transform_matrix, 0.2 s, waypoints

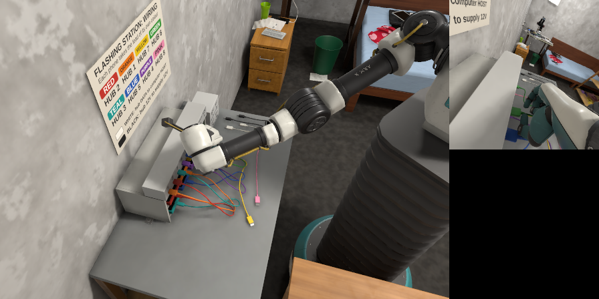R 484 -513 944, 7 -22 -97, -91 -41 3, 4, tips 15 34 105, 18 63 108, 6 43 73, -10 40 65, -22 40 58. Base. Camera 863 90 1768, -40 -51 -76, -78 62 0
matrix: 0.403 -0.913 0.069 0.484 -0.885 -0.408 -0.225 -0.513 0.233 0.029 -0.972 0.944; gripper: 0.004; thumb: 0.015 0.034 0.105; index: 0.018 0.063 0.108; middle: 0.006 0.043 0.073; ring: -0.010 0.040 0.065; little: -0.022 0.040 0.058
base: 0.000 0.000 0.000

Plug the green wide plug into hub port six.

matrix: 0.396 -0.916 0.065 0.481 -0.889 -0.400 -0.223 -0.508 0.230 0.030 -0.973 0.947; gripper: 0.014; thumb: 0.019 0.025 0.107; index: 0.017 0.066 0.107; middle: 0.006 0.043 0.075; ring: -0.010 0.041 0.065; little: -0.021 0.040 0.059
